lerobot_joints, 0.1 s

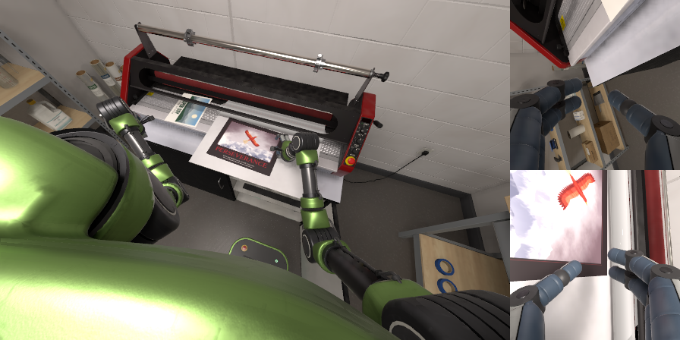R joints -25 16 97 15 -99 5, 611 90 1077, 66 50 -57, 62 7 78, 30, tips 0 -24 145, 12 23 147, -12 23 147. L joints 56 24 99 1 -111 -4, 444 735 1140, 49 62 -61, -38 -48 -79, 30, tips 0 24 145, 12 -23 147, -12 -23 147. Torso joints 765. Camera 94 25 1752, 44 16 -88, 34 -94 0
{"right_j1.pos": -25.4, "right_j2.pos": 16.4, "right_j3.pos": 97.0, "right_j4.pos": 15.4, "right_j5.pos": -98.6, "right_j6.pos": 5.2, "right_grip.pos": 24, "right_thumb_x.pos": 0.0, "right_thumb_y.pos": -24.0, "right_thumb_z.pos": 145.2, "right_index_x.pos": 11.5, "right_index_y.pos": 22.9, "right_index_z.pos": 146.7, "right_middle_x.pos": -11.5, "right_middle_y.pos": 22.9, "right_middle_z.pos": 146.7, "left_j1.pos": 55.7, "left_j2.pos": 23.9, "left_j3.pos": 99.1, "left_j4.pos": 1.0, "left_j5.pos": -110.7, "left_j6.pos": -3.8, "left_grip.pos": 23, "left_thumb_x.pos": 0.0, "left_thumb_y.pos": 23.8, "left_thumb_z.pos": 145.4, "left_index_x.pos": 11.5, "left_index_y.pos": -22.8, "left_index_z.pos": 146.7, "left_middle_x.pos": -11.5, "left_middle_y.pos": -22.8, "left_middle_z.pos": 146.7, "t1.pos": 764.9}

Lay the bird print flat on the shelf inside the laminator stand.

{"right_j1.pos": -28.8, "right_j2.pos": 24.1, "right_j3.pos": 85.1, "right_j4.pos": 12.2, "right_j5.pos": -96.5, "right_j6.pos": -5.0, "right_grip.pos": 24, "right_thumb_x.pos": 0.0, "right_thumb_y.pos": -24.5, "right_thumb_z.pos": 145.2, "right_index_x.pos": 11.5, "right_index_y.pos": 23.2, "right_index_z.pos": 146.8, "right_middle_x.pos": -11.5, "right_middle_y.pos": 23.2, "right_middle_z.pos": 146.8, "left_j1.pos": 55.7, "left_j2.pos": 23.9, "left_j3.pos": 99.2, "left_j4.pos": 1.0, "left_j5.pos": -110.7, "left_j6.pos": -3.8, "left_grip.pos": 23, "left_thumb_x.pos": 0.0, "left_thumb_y.pos": 23.7, "left_thumb_z.pos": 145.2, "left_index_x.pos": 11.5, "left_index_y.pos": -22.6, "left_index_z.pos": 146.8, "left_middle_x.pos": -11.5, "left_middle_y.pos": -22.6, "left_middle_z.pos": 146.8, "t1.pos": 764.9}
